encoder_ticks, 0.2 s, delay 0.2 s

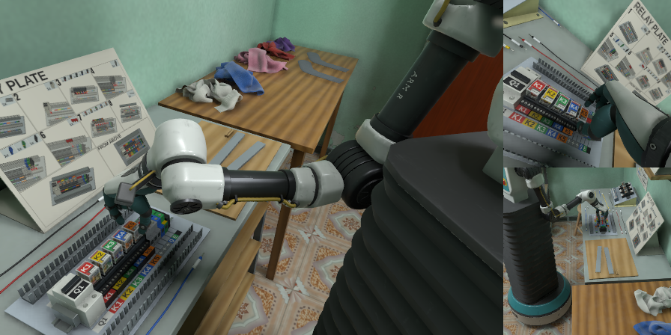R joints 9 4 92 -21 -73 45, 477 -325 865, 1 1 -100, 74 -68 0, 22, tips 15 20 124, 15 69 125, 6 45 63, -10 42 57, -22 41 52. Torso joints 441. Base. Camera 452 144 1322, -33 -75 -57, -94 33 11
2147,2098,3090,1813,1223,2555,22,15,20,124,15,69,125,6,45,63,-10,42,57,-22,41,52,441,0,0,2048

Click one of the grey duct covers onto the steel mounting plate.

2162,2101,3157,1823,1146,2525,24,15,20,125,15,74,125,6,43,73,-10,41,62,-22,40,58,441,0,0,2048
